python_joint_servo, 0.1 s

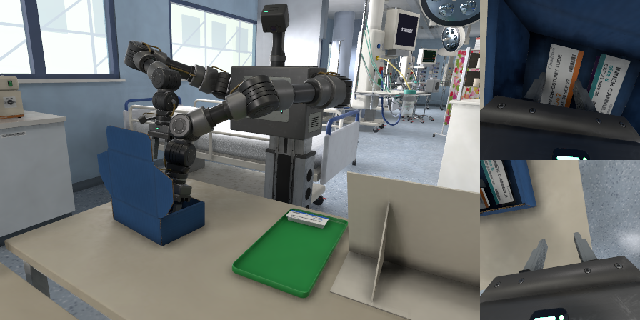R joints 114 36 -119 128 -67 -3 -2, 465 -248 146, 17 0 -98, 1 -100 0, 52. L joints 92 -11 -124 58 -55 2 -19, 643 -19 22, 29 -2 -96, -6 -100 0, 51. Torso joints 711. Base. Camera 1231 667 459, -78 -56 -27, -58 81 2
right.servo_j([1.990, 0.626, -2.074, 2.227, -1.169, -0.056, -0.040])
right.gripper.move(0.052)
left.servo_j([1.602, -0.195, -2.156, 1.016, -0.968, 0.042, -0.328])
left.gripper.move(0.051)
torso.move(0.711)
base.move(0.000, 0.000, 0.000)

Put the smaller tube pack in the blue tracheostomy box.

right.servo_j([1.991, 0.625, -2.074, 2.227, -1.170, -0.054, -0.039])
left.servo_j([1.613, -0.202, -2.189, 1.025, -0.943, 0.062, -0.304])
left.gripper.move(0.063)
base.move(0.000, 0.000, -0.001)
